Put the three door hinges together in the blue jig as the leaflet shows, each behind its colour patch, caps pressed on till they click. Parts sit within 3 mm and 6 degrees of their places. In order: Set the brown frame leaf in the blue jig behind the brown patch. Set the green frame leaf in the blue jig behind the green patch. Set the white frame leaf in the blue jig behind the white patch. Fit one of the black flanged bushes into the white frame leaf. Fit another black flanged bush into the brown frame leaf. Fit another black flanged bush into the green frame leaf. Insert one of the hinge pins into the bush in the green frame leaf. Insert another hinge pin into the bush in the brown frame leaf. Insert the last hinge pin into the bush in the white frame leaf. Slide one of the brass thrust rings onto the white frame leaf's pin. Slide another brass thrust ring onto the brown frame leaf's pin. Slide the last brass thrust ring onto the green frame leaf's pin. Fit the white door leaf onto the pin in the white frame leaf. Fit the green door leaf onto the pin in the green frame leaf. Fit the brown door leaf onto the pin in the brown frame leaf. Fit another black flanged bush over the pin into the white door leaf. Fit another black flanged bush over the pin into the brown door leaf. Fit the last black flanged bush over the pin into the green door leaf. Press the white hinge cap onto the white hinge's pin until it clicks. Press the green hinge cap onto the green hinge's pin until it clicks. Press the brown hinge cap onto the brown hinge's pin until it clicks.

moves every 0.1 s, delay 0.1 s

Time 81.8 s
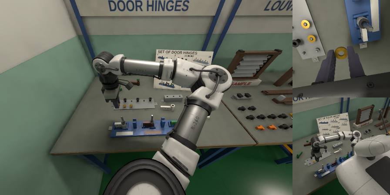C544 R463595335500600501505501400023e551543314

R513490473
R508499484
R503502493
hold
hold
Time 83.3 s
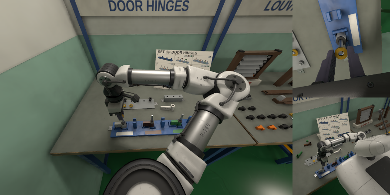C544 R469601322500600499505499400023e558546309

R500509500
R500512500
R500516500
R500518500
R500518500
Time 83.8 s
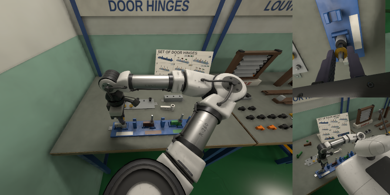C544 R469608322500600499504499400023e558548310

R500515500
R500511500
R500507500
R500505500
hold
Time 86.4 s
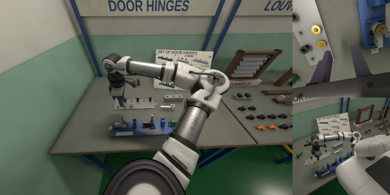C544 R466603348500600499505499400035e551548316

R496532530
R498525518
R499515509
hold
hold
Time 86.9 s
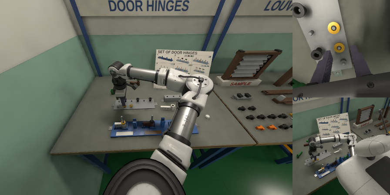C544 R464615359500600499505499400035e546556322

hold
R499506501501500500500
R497512502
R497516503
R497518503
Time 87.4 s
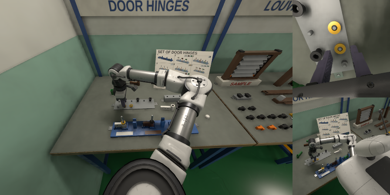C544 R463618360500600500505500400035e546557323

R498516502501500500500
R499510500
R500505500
hold
hold
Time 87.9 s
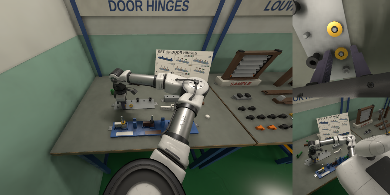C544 R463625361500600501505501400035e545560324

R500500500500500500486
hold
hold
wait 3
R500499500500500500497
hold
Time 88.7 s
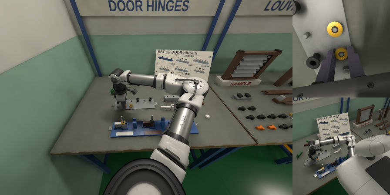C544 R463625361500600501505501400023e545560324

R500500500
hold
hold
R500495499
R500488499
R504482496
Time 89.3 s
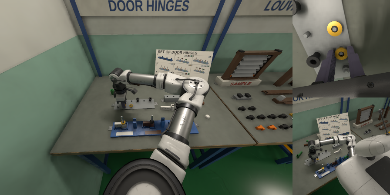C544 R463624361500600501505501400023e545560324

R510478492e510494492
R520472484e519490484
R528468477
R534467471
R537469469
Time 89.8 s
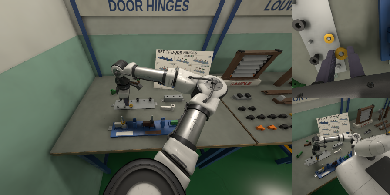C544 R472609353500600501505501400023e553554317

R539472468
R540474467
R540475466
R540477466
R539481467
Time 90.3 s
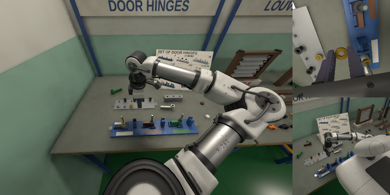C544 R493594335500600502505502400023e571549295

R536486470
R526494478
R515501487
R507503495
hold
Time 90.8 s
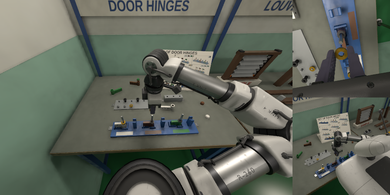C544 R507590323500600501505501400023e581552276

hold
hold
R500508500
R500516501499501499500
R500519502
R499518501
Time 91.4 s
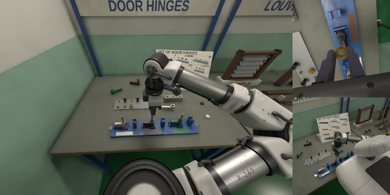C544 R507592323500600501505501400023e582554276

R500514500
R501510500
R500508501
R500507500
R500507500
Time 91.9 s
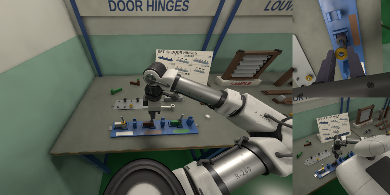C544 R507601324501600500504500400023e582557277

R500509500
R500512500
R500516500
R500518500
R500518500
